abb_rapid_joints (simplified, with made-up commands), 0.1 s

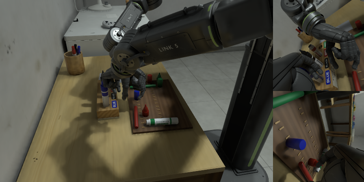R joints 69 7 -99 61 -53 54 32, 482 117 814, 29 60 -75, -95 27 -15, 19, tips 12 17 104, 13 62 105, 6 37 62, -8 34 55, -18 33 50. L joints 82 49 -109 92 107 -32 -37, 527 161 857, 0 -2 -100, -41 91 -2, 31, tips 13 -17 104, 20 -61 105, 5 -61 106, -8 -34 55, -18 -33 50. Torso joints 735. Base. Camera 555 682 1195, -13 -83 -54, -99 16 -1
T_ROB_R: MoveAbsJ [68.5,7.4,-99.3,61.4,-53.3,54.5,31.8], v10, fine, tool0;
T_ROB_R: g_MoveTo 19.2;
T_ROB_R: Set_thumb [12.3,17.2,104.3];
T_ROB_R: Set_index [12.7,61.5,105.2];
T_ROB_R: Set_middle [5.6,36.5,61.9];
T_ROB_R: Set_ring [-8.5,33.9,55.2];
T_ROB_R: Set_little [-18.1,32.8,50.2];
T_ROB_L: MoveAbsJ [82.2,49.0,-108.5,92.2,107.4,-32.0,-37.2], v10, fine, tool0;
T_ROB_L: g_MoveTo 31.1;
T_ROB_L: Set_thumb [12.8,-17.3,104.5];
T_ROB_L: Set_index [19.8,-61.3,104.9];
T_ROB_L: Set_middle [5.2,-60.7,105.5];
T_ROB_L: Set_ring [-8.5,-33.6,55.3];
T_ROB_L: Set_little [-18.0,-33.3,50.1];
Set_torso [735.1];
Set_base [0.0,0.0,0.0];

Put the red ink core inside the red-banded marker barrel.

T_ROB_R: MoveAbsJ [67.5,1.6,-98.3,51.0,-51.3,64.3,24.6], v500, fine, tool0;
T_ROB_R: g_MoveTo 19.5;
T_ROB_R: Set_thumb [12.4,17.2,104.3];
T_ROB_R: Set_index [12.7,62.0,105.2];
T_ROB_R: Set_middle [5.6,36.6,61.4];
T_ROB_R: Set_ring [-8.5,33.9,54.9];
T_ROB_R: Set_little [-18.1,32.9,49.7];
T_ROB_L: MoveAbsJ [82.2,49.0,-108.6,92.3,107.4,-32.0,-37.1], v10, fine, tool0;
T_ROB_L: g_MoveTo 31.2;
T_ROB_L: Set_thumb [13.0,-16.9,104.5];
T_ROB_L: Set_index [20.1,-61.9,105.4];
T_ROB_L: Set_middle [5.2,-60.9,105.6];
T_ROB_L: Set_ring [-8.5,-33.6,55.0];
T_ROB_L: Set_little [-17.4,-33.3,49.4];
